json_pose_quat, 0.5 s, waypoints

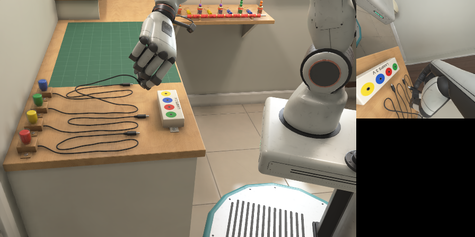R 537 108 106, 47 38 -80, -54 84 7, 0, tips 24 54 154, 26 79 157, 9 64 89, -15 61 79, -31 60 72. Base. Camera 252 866 562, 18 -80 -57, -97 -25 4
{"arm": {"position": [0.537, 0.108, 0.106], "rotation": [0.293, -0.259, 0.912, 0.123], "gripper": 0.000, "thumb": [0.024, 0.054, 0.154], "index": [0.026, 0.079, 0.157], "middle": [0.009, 0.064, 0.089], "ring": [-0.015, 0.061, 0.079], "little": [-0.031, 0.060, 0.072]}, "base": [0.000, 0.000, 0.000]}

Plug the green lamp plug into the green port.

{"arm": {"position": [0.482, 0.127, 0.111], "rotation": [0.447, -0.273, 0.831, 0.188], "thumb": [0.025, 0.062, 0.150], "index": [0.027, 0.071, 0.152], "middle": [0.009, 0.064, 0.090], "little": [-0.030, 0.059, 0.073]}}
